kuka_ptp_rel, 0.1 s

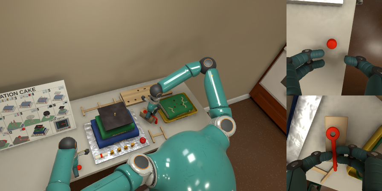R joints 140 51 -106 117 106 -64 149, 418 -52 50, 1 -1 -100, 46 -89 1, 6, tips 0 -12 128, 12 11 129, -12 12 129. L joints 112 129 -97 131 -82 74 -161, 312 455 38, -1 1 -100, -100 9 1, 38, tips 0 28 129, 12 -27 131, -12 -27 130. Torso joints 366. Base. Camera -171 463 1133, 52 -39 -76, -48 -87 11

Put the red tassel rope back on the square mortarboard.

R: PTP_REL {A1 0.16, A2 0.12, A3 0.16, A4 -0.01, A5 0.24, A6 -0.22, A7 -0.11}
R: GRIP(4.9)
L: GRIP(37.7)
